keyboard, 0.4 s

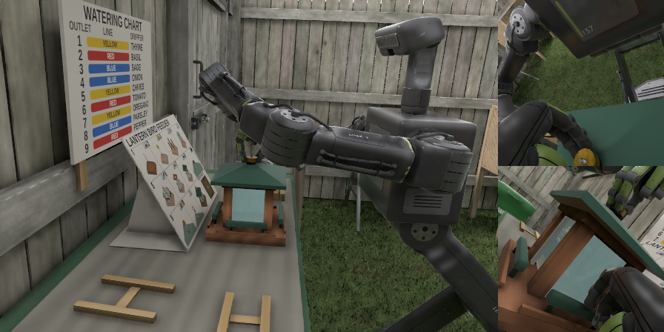R 29 403 1081, -24 81 -53, -34 -58 -74, 25, tips 16 19 107, 16 75 107, 6 43 74, -10 41 66, -21 39 60. L 19 240 979, -1 100 1, -88 -1 -47, 23, tips 14 -25 124, 24 -63 125, 6 -62 125, -10 -43 56, -22 -42 51. Base. Camera 1271, 1 26 97, 100 -4 0

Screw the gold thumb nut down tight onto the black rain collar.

R> x15 L> z16 thumb 0 13 1 index 0 -14 1 middle 0 -15 1 ring 0 1 4 little 0 0 2
